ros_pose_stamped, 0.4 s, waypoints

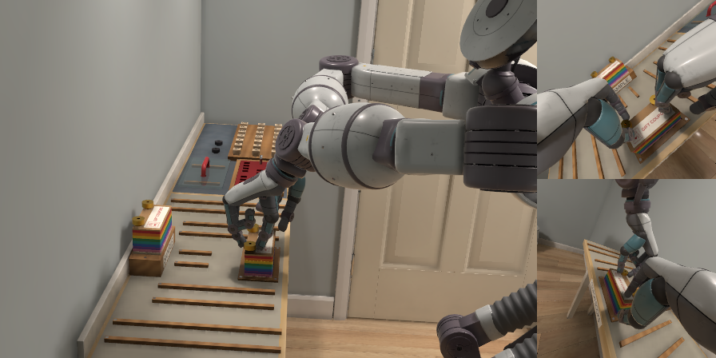R 644 118 68, 13 25 -96, 56 78 28, 17, tips 21 32 153, 23 84 155, 8 55 93. L 693 228 76, -6 -2 -100, -98 21 5, 9, tips 21 -37 152, 24 -77 154, 9 -55 79. Base. Camera 616 1489 681, 3 -94 -35, -100 -5 4
right_pose: {position: {x: 0.6440, y: 0.1176, z: 0.0680}, orientation: {x: 0.301, y: 0.943, z: 0.142, w: 0.024}}
right_gripper: {position: 0.0168}
right_thumb: {thumb_x: 0.0213, thumb_y: 0.0321, thumb_z: 0.1531}
right_index: {index_x: 0.0226, index_y: 0.0841, index_z: 0.1549}
right_middle: {middle_x: 0.0084, middle_y: 0.0545, middle_z: 0.0927}
left_pose: {position: {x: 0.6932, y: 0.2278, z: 0.0758}, orientation: {x: 0.628, y: -0.778, z: -0.009, w: 0.029}}
left_gripper: {position: 0.0087}
left_thumb: {thumb_x: 0.0215, thumb_y: -0.0373, thumb_z: 0.1525}
left_index: {index_x: 0.0240, index_y: -0.0774, index_z: 0.1541}
left_middle: {middle_x: 0.0090, middle_y: -0.0554, middle_z: 0.0788}
base: {forward: 0.0000, left: 0.0000, turn_left: 0.000}

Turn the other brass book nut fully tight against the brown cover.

right_pose: {position: {x: 0.6439, y: 0.1170, z: 0.0627}, orientation: {x: 0.302, y: 0.943, z: 0.134, w: 0.022}}
right_gripper: {position: 0.0135}
right_thumb: {thumb_x: 0.0217, thumb_y: 0.0320, thumb_z: 0.1531}
right_index: {index_x: 0.0227, index_y: 0.0776, index_z: 0.1536}
right_middle: {middle_x: 0.0084, middle_y: 0.0548, middle_z: 0.0931}
left_pose: {position: {x: 0.6944, y: 0.2299, z: 0.0747}, orientation: {x: 0.673, y: -0.739, z: -0.007, w: 0.030}}
left_gripper: {position: 0.0125}
left_thumb: {thumb_x: 0.0192, thumb_y: -0.0349, thumb_z: 0.1523}
left_index: {index_x: 0.0228, index_y: -0.0796, index_z: 0.1540}
left_middle: {middle_x: 0.0091, middle_y: -0.0555, middle_z: 0.0788}
base: {forward: 0.0000, left: 0.0001, turn_left: 0.000}
